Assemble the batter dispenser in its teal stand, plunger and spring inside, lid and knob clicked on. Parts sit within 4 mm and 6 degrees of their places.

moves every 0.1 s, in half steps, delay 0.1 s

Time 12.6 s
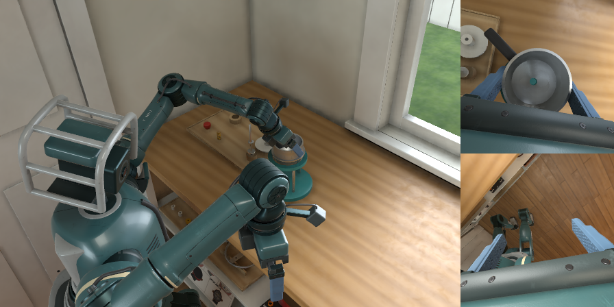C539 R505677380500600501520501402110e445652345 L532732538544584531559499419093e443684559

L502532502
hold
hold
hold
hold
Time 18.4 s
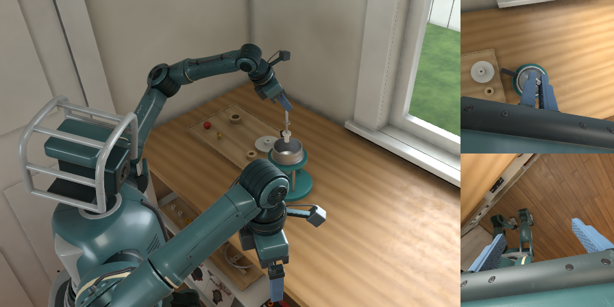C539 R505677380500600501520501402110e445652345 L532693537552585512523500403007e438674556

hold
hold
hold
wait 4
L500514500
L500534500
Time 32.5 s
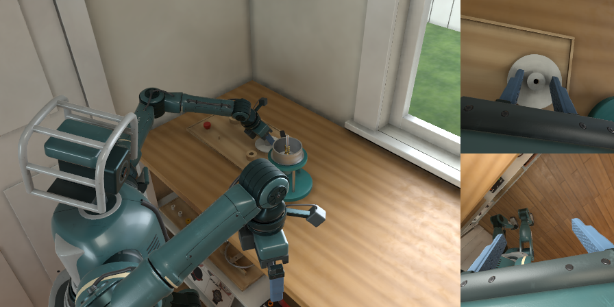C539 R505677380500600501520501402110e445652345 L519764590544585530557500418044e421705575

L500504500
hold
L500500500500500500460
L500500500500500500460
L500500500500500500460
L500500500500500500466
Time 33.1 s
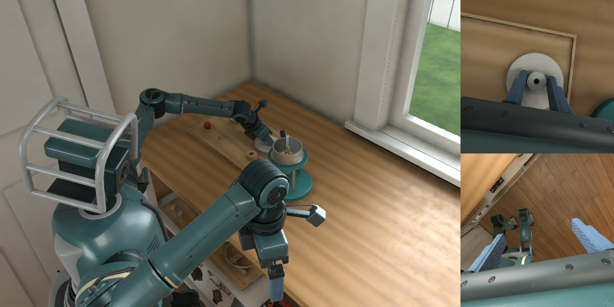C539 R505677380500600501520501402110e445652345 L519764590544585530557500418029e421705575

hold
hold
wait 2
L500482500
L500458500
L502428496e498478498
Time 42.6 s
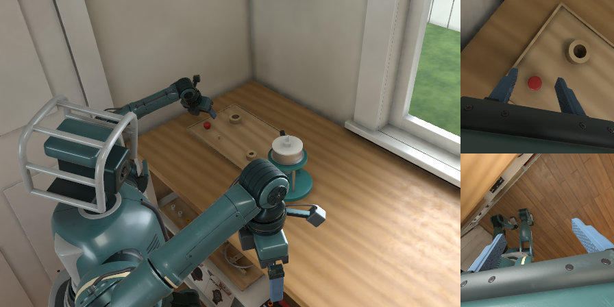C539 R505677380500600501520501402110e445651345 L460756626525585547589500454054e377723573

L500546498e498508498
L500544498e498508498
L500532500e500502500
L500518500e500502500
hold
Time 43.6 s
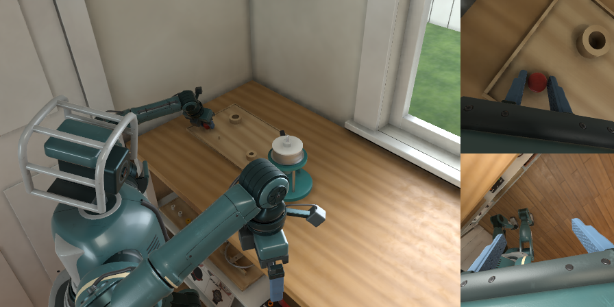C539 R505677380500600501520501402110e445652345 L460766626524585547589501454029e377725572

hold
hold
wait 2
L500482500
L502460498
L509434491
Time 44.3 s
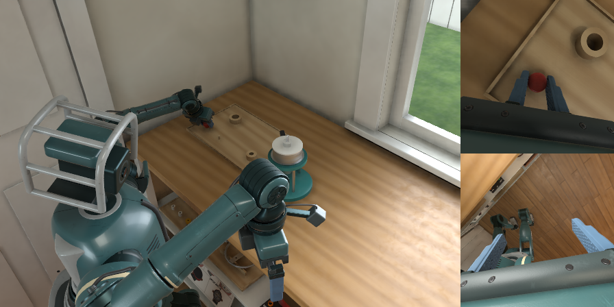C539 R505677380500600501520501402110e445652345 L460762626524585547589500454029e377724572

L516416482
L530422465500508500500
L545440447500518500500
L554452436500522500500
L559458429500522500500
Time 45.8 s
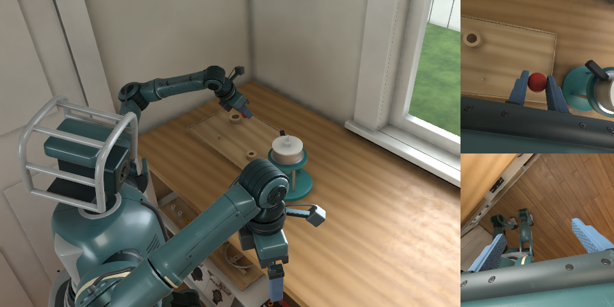C539 R505677380500600501520501402110e445652345 L503720573544585529554501416029e409696575

L562462425500524500500
L562470425500526498500
L564480425498522498500e556464476
L564488423498518500500e559462470
L564496421500518500500
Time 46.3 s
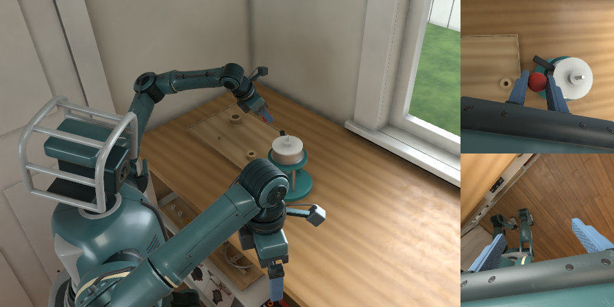C539 R505677380500600501520501402110e445652345 L520713552549585519535500406029e426685569

L564502423500520498500
L550504440500516498500
L532504460500510498500
L516502480500506498500
hold
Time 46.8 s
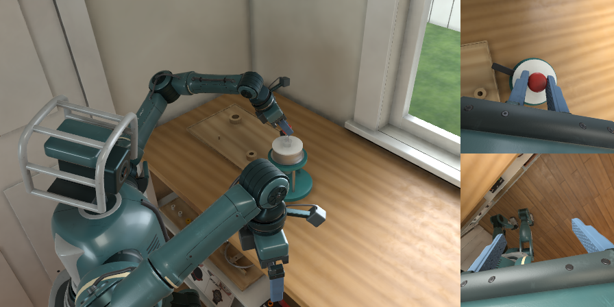C539 R505677380500600501520501402110e445652345 L532714537552585512523500403029e437683562

hold
hold
L500506502
L500512504
L500518502
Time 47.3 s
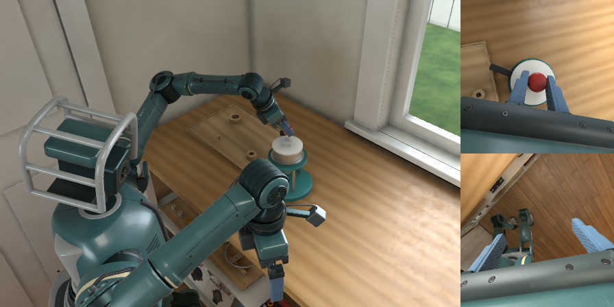C539 R505677380500600501520501402110e445652345 L532716538552585512523500403029e437684563

L500520500
L500520500
L498522500
L498524500
L500528500
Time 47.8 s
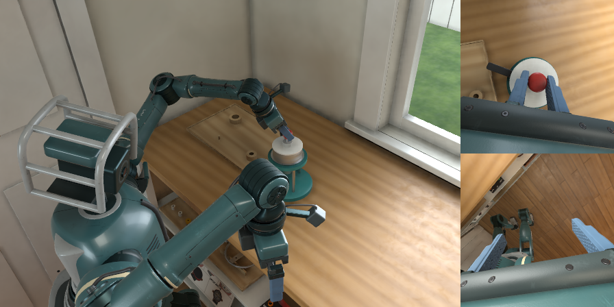C539 R505677379500600501520501402110e445652345 L532719537553584512523500403029e436685564

L500532502
L500528504
L500516504e504494496
L500502504
L500490502
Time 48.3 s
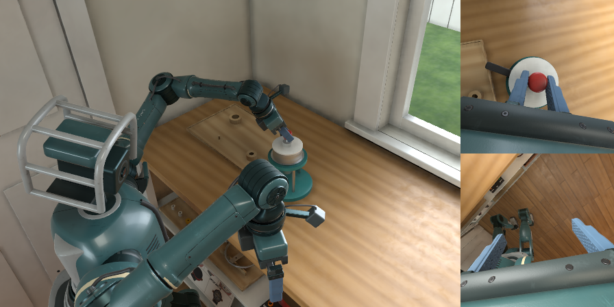C539 R505677380500600501520501402110e445652345 L532720537552584512523499403029e436685564

L500480502
L500480500
L500488500502500500500
hold
hold
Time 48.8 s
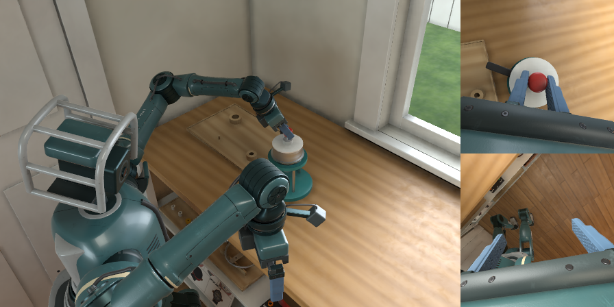C539 R505677380500600501520501402110e445652345 L532718538551585512523500403029e437684563

L498502500
L498506500
L498510502
L500510502500500500521
L500506500
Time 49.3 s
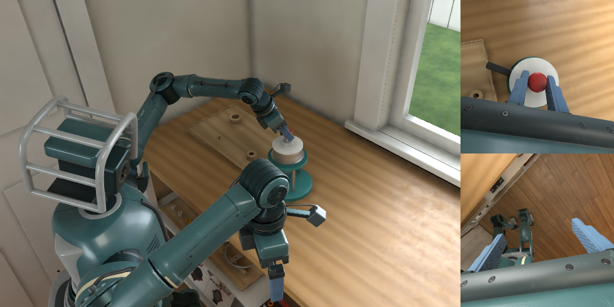C539 R505677380500600501520501402110e445652345 L532720538552585512523499403030e437685564

L498502500
hold
L500502500
hold
L500498500500500500510
L500486500
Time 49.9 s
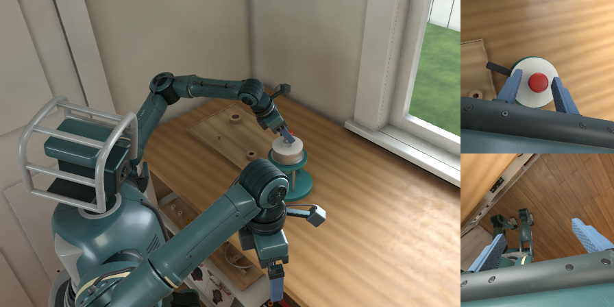C539 R505677380500600501520501402110e445652345 L532719538552585512523500403055e437685564

L498470500
L490448497
L479432494
L454440487e474474501
L432456483e457482511
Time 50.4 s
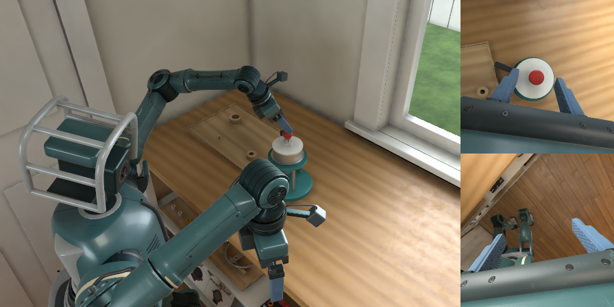C539 R505677380500600501520501402110e445651345 L527706536552585512523500403060e434680563

L422468482e453492515
L426472482
L444480486500500502500
L463488492
L483494496
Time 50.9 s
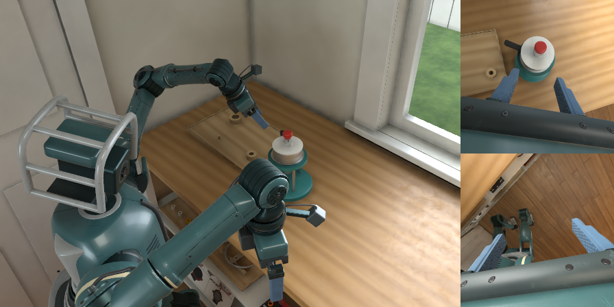C539 R505677380500600501520501402110e445652345 L510699532552585512523500403060e424679567

hold
L500500500
hold
hold
hold
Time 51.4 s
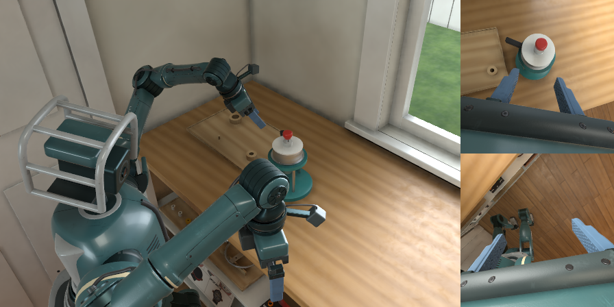C539 R505677380500600501520501402110e445652345 L509699532551585512523500403060e423679567

hold
hold
hold
hold
hold
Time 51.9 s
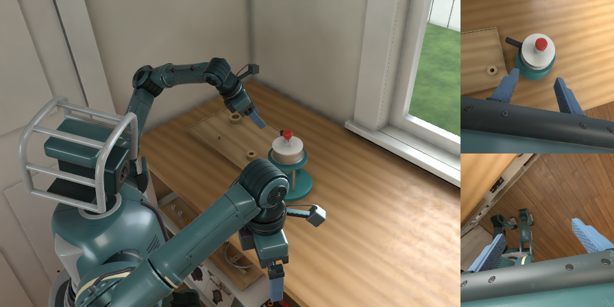C539 R505677380500600501520501402110e445652345 L509699532551585512523500403060e423679567

done
